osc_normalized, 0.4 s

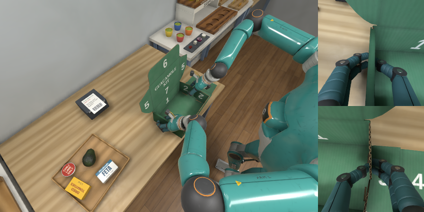R 516 -116 853, 46 -1 -89, -2 -100 0, 0, tips 0 -7 144, 12 7 146, -12 6 146. L 569 135 856, 70 -11 -70, -15 -99 1, 4, tips 0 10 145, 12 -11 146, -12 -11 146. Base. Camera 402 473 1564, 26 -49 -83, -89 -46 -1

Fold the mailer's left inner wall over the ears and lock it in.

[0.000, 0.000, 0.000, 0.000, 0.000, 0.000, 1.00, 0.000, 0.000, 0.000, 0.000, 0.000, 0.000, 0.000, 0.000, 0.000, -0.005, -0.001, -0.005, 0.000, 0.000, 0.000, 1.00, 0.000, 0.000, 0.000, 0.000, 0.000, 0.000, 0.000, 0.000, 0.000, 0.000, 0.000, 0.000]
